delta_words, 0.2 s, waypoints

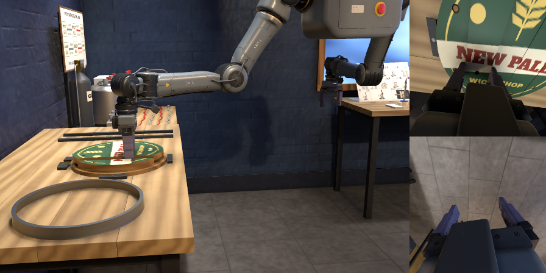R 657 343 2125, 0 100 0, 93 0 36, 94. L -241 339 1228, 0 100 -1, -9 1 100, 56. Base. Camera 1208, 0 23 97, 100 2 0

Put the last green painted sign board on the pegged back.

R right 0 L left 1 open 16 B500500500
